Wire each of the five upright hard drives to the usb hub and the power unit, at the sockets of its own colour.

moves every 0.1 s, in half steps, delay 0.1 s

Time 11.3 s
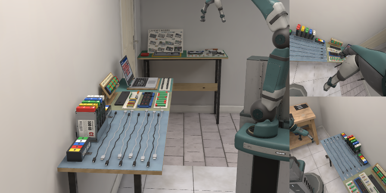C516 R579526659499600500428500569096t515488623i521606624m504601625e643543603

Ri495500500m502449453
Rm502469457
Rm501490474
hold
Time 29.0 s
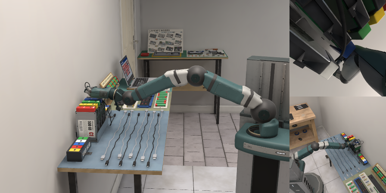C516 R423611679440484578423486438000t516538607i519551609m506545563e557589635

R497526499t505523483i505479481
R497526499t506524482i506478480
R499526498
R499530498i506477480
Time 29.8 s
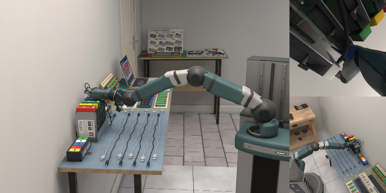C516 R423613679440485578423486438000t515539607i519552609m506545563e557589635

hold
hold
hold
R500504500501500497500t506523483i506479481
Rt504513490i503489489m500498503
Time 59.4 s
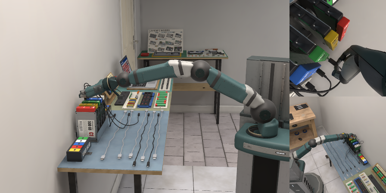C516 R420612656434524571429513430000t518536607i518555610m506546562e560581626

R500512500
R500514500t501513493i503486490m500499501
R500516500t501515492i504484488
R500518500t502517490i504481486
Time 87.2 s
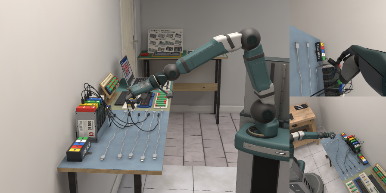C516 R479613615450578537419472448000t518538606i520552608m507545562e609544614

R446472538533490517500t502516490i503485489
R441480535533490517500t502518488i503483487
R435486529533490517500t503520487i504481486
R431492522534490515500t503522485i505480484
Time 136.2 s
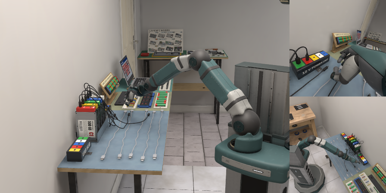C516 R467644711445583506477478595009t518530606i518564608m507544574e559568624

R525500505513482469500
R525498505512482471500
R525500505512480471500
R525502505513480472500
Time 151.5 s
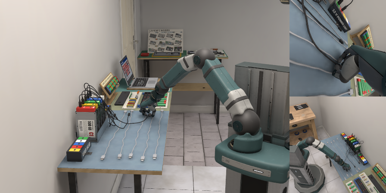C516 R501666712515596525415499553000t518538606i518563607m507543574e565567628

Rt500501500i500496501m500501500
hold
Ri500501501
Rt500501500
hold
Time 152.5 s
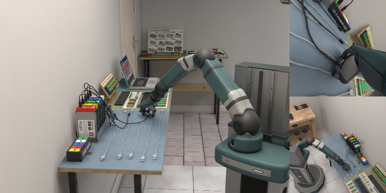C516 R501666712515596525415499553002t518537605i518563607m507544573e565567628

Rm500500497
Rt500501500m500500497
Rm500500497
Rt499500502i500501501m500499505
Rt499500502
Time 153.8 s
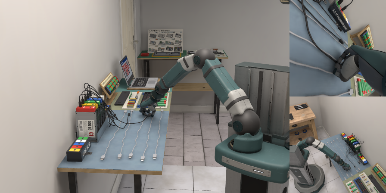C516 R501666712515596525415499553000t518542607i518563607m507543574e565567628

Rt501502497i501496499m500500497
Rt501504497
Rm500500497
Rm500500497
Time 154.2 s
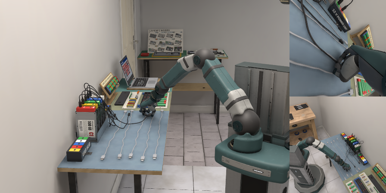C516 R501666712515596525415499553000t518542605i518563606m507543572e565567628

Rt500502499m500500497
Rm500500497
Rm500500497
Rt501509495i502490496m500500497
R501504497t502516489i503483491m500501498
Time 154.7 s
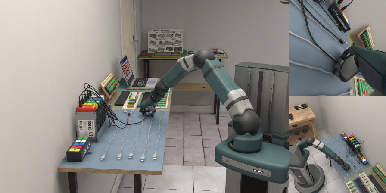C516 R501666712515596525415499553000t518542605i518563606m507543567e565567628

Rt503520485i504479488m500501498
Rm500501498
R502502496t504517488i502481489m500501498
Rt504517488
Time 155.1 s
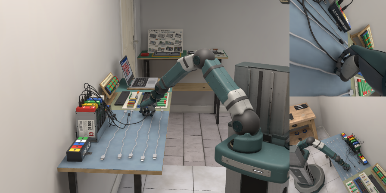C516 R501666712515596525415500553000t517546603i519560605m507544564e564567628

R502492499
R503476501t505518487m500500499
R498460501499502503500
R493450500499506506500t504516489i503483490
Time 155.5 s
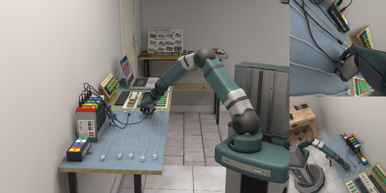C516 R501662712515596525415500553000t517545604i518559606m507545563e565566627

R486444500498512511500t504514491i503485492m500500501
R478444500496520519500t503512493i502488494
R477448501496524527500t503513492i502487493m500500502
R477452501495526528500
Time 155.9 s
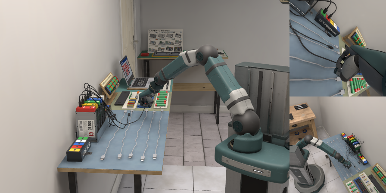C516 R497651712506597521422492562000t516545605i518559607m507545563e567563624

R476456500493526529500t504514490i502485491
R476456500493524529500
R478460500493524529500t503515489i498485490
R478462500492522532500
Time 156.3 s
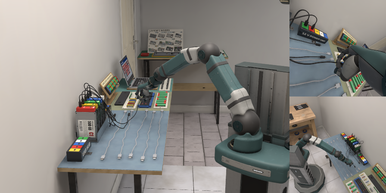C516 R491641712489598516438480576000t516546605i521559607m507545565e568560621

R476466500492522532500t505516488i501483489
R474470501491520530500
R472472502490520531500
R469474501491520533500t506518487i502482488
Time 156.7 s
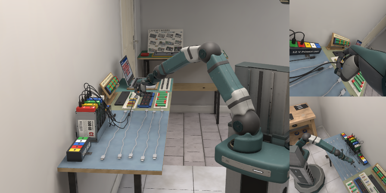C516 R485633712469594514457473586000t515546605i520559607m507545565e569559619

R468480500491518533500
R466484499491516533500t506519486i503481487m500500499
R462490501489516534500
R462494501489514534500t507520485i504480486
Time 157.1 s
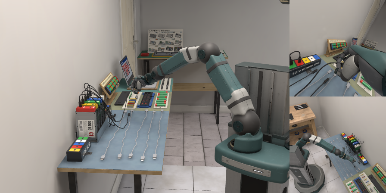C516 R477629712448584512476472593000t514546605i519559607m507545564e568559619

R461498502488514532500
R460502501486512533500
R460510501487512535500
R460512501487512535500
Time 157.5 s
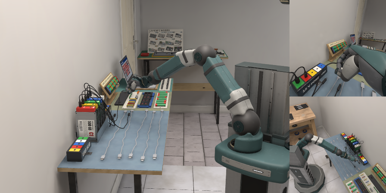C516 R468628712429570511492477597000t514546605i518559607m507545564e564562620

R460516501485510534500
R460518501485510534500
R458520502485508534500
R458522502485508534500
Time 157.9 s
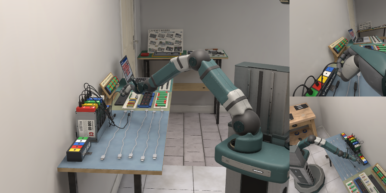C516 R458631713414551510504488599000t514546605i518559607m507545564e559568623

R455522501485506534500
R452522501485504534500
R451524502483504533500
R453524502484502530500
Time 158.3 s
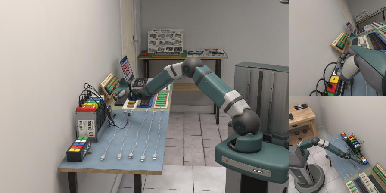C516 R447635713404528509510502599000t514546605i518559607m507545564e552576627

R453520502488500522500
R453518502493498512500
R458516502
R468510502498498501500
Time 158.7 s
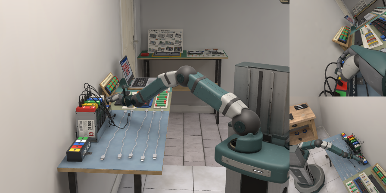C516 R437639713401516507509511599000t514546605i518559607m507545564e545587629

R479506502500498500500
R488504501
R493502500
hold
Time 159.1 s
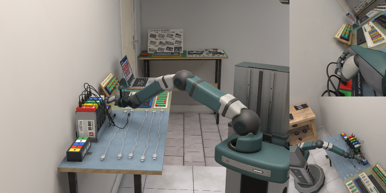C516 R433640714401516506507511599000t514546605i518559607m507545564e542592630

hold
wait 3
R500500500498500504500
R502500499496502505500
R502500499496500505500
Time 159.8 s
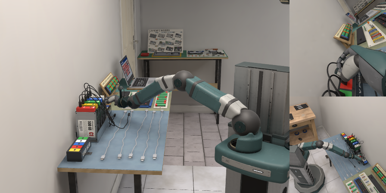C516 R432641714401514506507512599000t514546605i518559607m507545564e542593630

R500500500498500504500
R499502498498500504500
R501500497496500505500
R502498499496502505500
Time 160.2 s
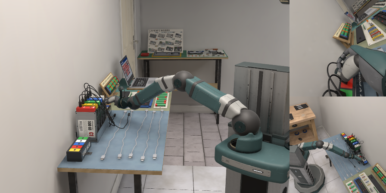C516 R432641713401511506508515599000t514546605i518559607m507545564e542593630

R502500499496502505500
R500502500496500505500
R499500498496500505500
R502500499496500505500
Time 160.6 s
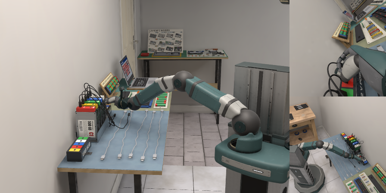C516 R432641713400507506508518598000t514546605i518559607m507545564e542593630

R502500499496500505500
R500500500496500505500
R500500500498500504500
R502500499498500504500
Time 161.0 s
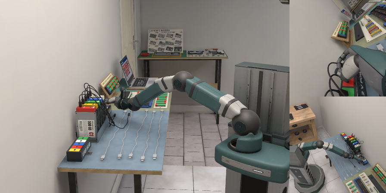C516 R432641713400504507507521597000t514546605i518559607m507545564e542594630

R502500499496500508500
R501502497492502513500
R499504496488502515500
R499504496490502514500
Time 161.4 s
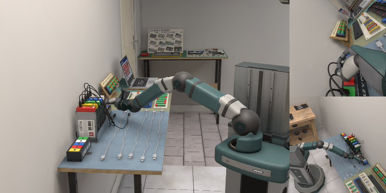C516 R433641713400497508507526596000t514546605i518559607m507545564e541594630

R501504497492502513500
R501508497
R499510498498500501500
R500510500
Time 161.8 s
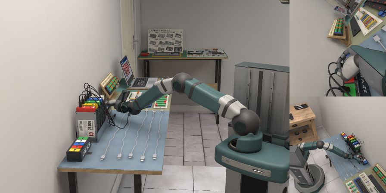C516 R433642712401491509505531595000t514546605i518559607m507545564e541596630

R500510500
R500512500
R500516500
R502518499
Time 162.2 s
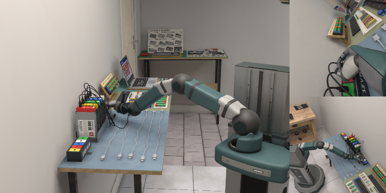C516 R432643712401490509505531595000t514546605i518559607m507545564e540597630

R502520499
R500522500
R501522502
R501524502
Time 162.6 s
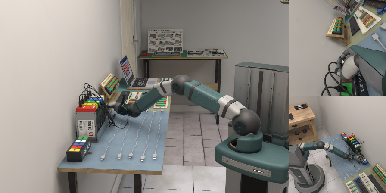C516 R432645712401490508505531595000t515545605i518559608m507545564e540598631

R500528500t507521484i505479485m500500499
R502532499
R502536499
R498502501499500498500
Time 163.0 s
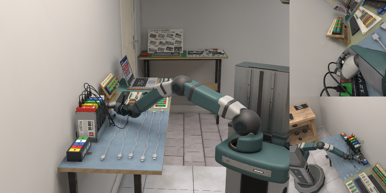C516 R432645712401490508505530595000t516545606i519558608m507545563e540599631

R500502500
hold
hold
hold
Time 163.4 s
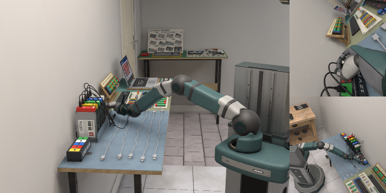C516 R432645712401490508505530595000t515545605i518558608m507545563e540598631

hold
R502504499497500499500t507521484i505480485
Rt505511491i503486491m500499503
Rt503496500i500497497m500499506
Rt503487502i500504500m500498509
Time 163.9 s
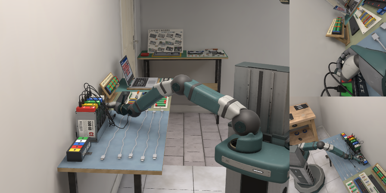C516 R432645712401490509505531595000t515545605i518558608m507544564e540598631

Rt503486502i499505500m500499508
Rt501488501i499505500m499500505
Rt500495500i499504501
Rm500501502
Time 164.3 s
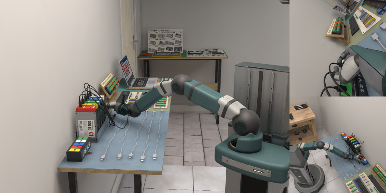C516 R432645712401490509505531595007t518531607i518563608m506543573e540598631

R504502499i500501500
R512500499
R521498498500502500500i500498500
R532494498t500501500i500498500
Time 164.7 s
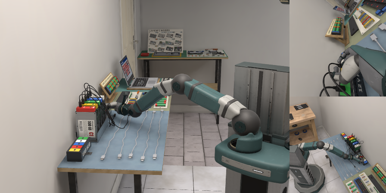C516 R434645712401491509506531595009t518531607i518565608m507544574e540597631

R541490497500504500500
R547484495500504500500
R549480491502504496500
R552478484507502486500
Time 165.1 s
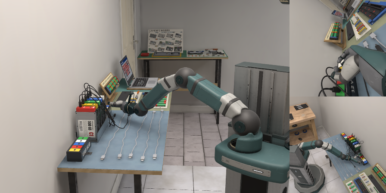C516 R443643711401491511508531595007t518531607i518563608m507544575e544589630

R554480480510500476500t499491500i499508500
R556480477513498469500t498482505i498520506
R555484475515498466500t498479513i497527516
R553486474515496466500t498474517i499522516
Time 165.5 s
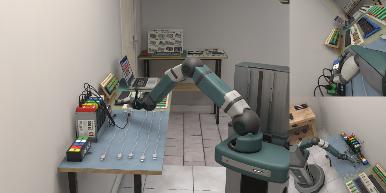C516 R456639707401509512513521597025t517520610i516576612m507544575e551576626

R549490477513494465500t500481512
R548492478513494465500t500488505i501506502
R548492478514492467500t500496500
R546492479513492465500
